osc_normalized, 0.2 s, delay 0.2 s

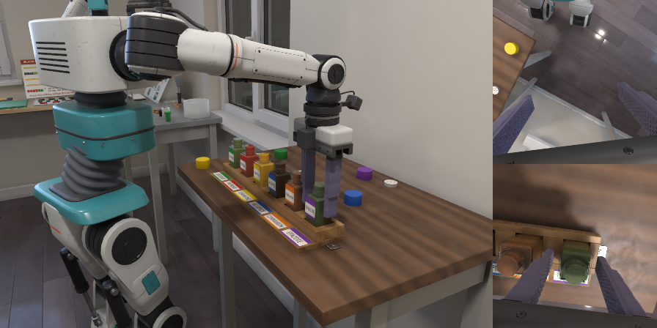R 159 -613 74, 0 0 -100, -37 -93 0, 64. L 315 140 358, 0 0 -100, -30 95 0, 128. Base. Camera -468 -1007 412, 69 65 -33, 68 -73 -2

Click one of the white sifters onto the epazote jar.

[0.000, 0.000, 0.174, -0.001, 0.001, 0.007, 0.00, 0.000, 0.000, 0.000, 0.000, 0.000, 0.000, -1.00, 0.000, 0.000, 0.000]
